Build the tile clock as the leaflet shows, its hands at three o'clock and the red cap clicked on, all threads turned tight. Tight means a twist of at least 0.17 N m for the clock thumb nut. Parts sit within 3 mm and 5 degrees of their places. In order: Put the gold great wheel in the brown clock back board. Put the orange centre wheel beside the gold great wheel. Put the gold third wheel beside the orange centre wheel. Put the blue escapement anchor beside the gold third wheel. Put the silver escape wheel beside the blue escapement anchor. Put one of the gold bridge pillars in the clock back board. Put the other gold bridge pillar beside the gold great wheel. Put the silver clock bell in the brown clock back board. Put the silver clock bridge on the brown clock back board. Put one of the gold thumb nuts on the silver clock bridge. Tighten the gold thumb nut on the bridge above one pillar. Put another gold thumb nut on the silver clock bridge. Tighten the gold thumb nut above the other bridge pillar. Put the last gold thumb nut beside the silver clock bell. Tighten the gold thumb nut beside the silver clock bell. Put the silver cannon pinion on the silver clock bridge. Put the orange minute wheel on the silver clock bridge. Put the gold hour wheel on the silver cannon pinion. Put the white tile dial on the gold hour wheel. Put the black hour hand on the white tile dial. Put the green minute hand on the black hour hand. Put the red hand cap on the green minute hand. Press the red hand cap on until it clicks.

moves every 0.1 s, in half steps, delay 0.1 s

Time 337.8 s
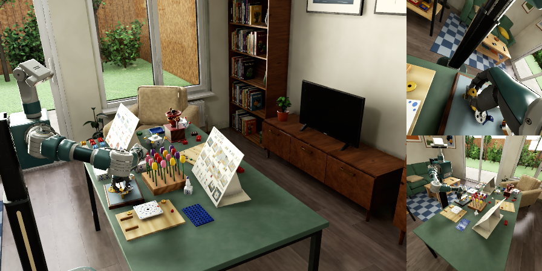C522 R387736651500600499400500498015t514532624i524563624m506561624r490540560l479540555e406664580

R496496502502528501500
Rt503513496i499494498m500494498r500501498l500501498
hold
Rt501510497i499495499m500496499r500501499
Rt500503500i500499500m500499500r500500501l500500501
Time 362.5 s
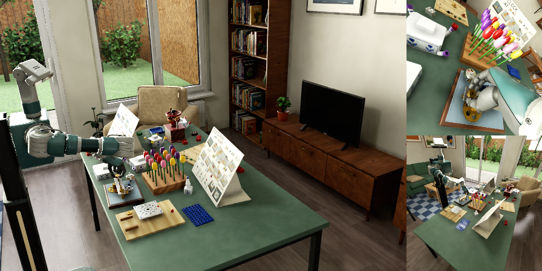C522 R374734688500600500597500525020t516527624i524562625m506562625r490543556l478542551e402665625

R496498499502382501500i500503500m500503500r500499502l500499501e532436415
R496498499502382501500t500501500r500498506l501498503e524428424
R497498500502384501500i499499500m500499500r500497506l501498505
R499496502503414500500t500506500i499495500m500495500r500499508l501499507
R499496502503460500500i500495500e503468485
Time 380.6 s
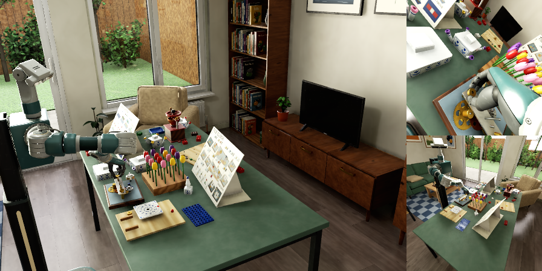C522 R373735688500600500574500567015t514532624i524563625m506562625r490540564l479540558e407657613

R502500501498618499500r500500497l500500498
R502500501498618499500i499495499m500496499l500500498e455566561
R500498500497588498500t501507498i499498499m500498499l500500499e465540546
R500500500497542498500t500501500i500501500m500501500r500500501l500500501
R501500498498482499500t500499500i500502500m500501500
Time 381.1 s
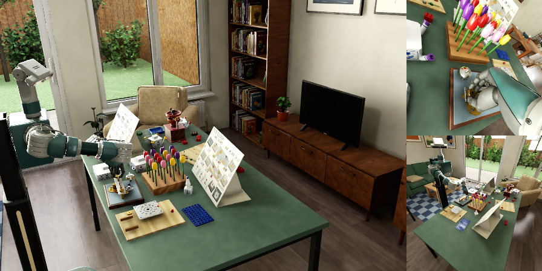C522 R373735688500600500597500477015t514531624i524561625m506561625r490540561l479540555e397673629

R501498498500428500500t501499500i500502500m500502500e531452470
R500498500502394501500r500500501e544426450
R498500499502384501500
R497500498501382498500t499502499e540426425
R497498498503382500500
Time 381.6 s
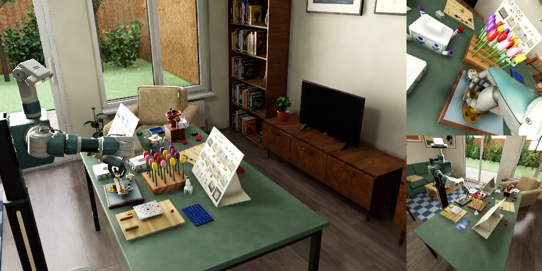C522 R374735688500600500594500535020t515528624i524564625m506563625r490540562l478540556e404662621

R496498499502382501500e524422427
R497498500502382501500t500499500i500502501m500501501r500500502l501500502
R496496502502412501500t501499501r500501504l500499504
R497496500502458501500t501505499i500498499m500498499r500501502l500500502
R497500500500518500500t501511497i499494498m500495498r500501498l500500498
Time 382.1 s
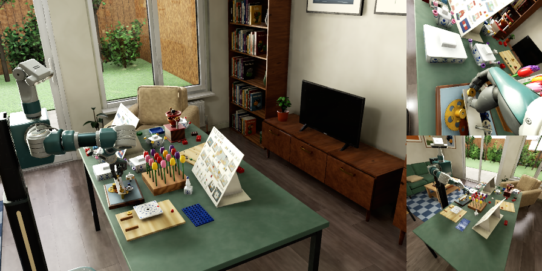C522 R374735688500600500524500597021t515529624i524566626m506564625r490540565l479539558e409644606

R497502500500572500500t501514496i499493498m500493497r500500497l501501497e497556515
R497500500500604500500t501509498i499495499m500496499r500500497e488570545
R499500502498614499500t502510498m500496499r500500497l501501498
R500500503498616499500t502510497i499494499l500500498e471570577
R500500503498618499500t502512497m500495499r500500497l500500498
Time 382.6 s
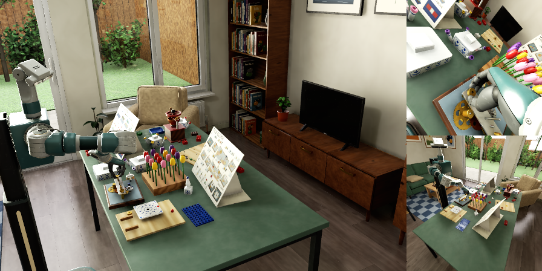C522 R373735687500600500574500567015t515532624i524563625m506561624r490541562l479540556e407656613

R502500501498618499500l500500498e458570571
R500502500498616499500
R500502500497588498500t501506498i500498499m500499499
Rt500501500i500501500m500501500r500500501l500500501
R500502500500482500500t500499500i500501500m500501500
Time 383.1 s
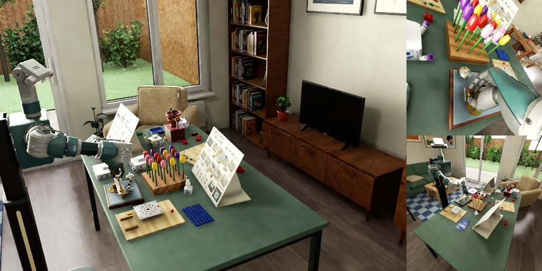C522 R373734687500600500597500477015t514531624i524562625m506560625r490540559l479540553e397674629

R500502500500426500500t501499500i500502500m500502500e531452470
R500500500500394500500i500502500m500502500e543426452
R498498499500384500500i500501500
R498498499502384501500e540424425
R497498500503382500500
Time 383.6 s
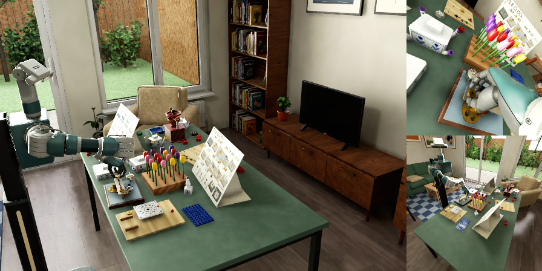C522 R374735688500600499594500535021t515528624i524564625m506563625r490540560l478540554e403663621

R496498502503382500500m500501500r500500501l500500501e524428427
R496498499502382501500i500501501m500501501r500500503l500499503
R497496500502412501500i500497500m500497500r500500506l501499505e510436465
Rt500501500i500501500m500501500
R496500502502518501500t501506499i499497499m500498499r500500502l500500501e498516503
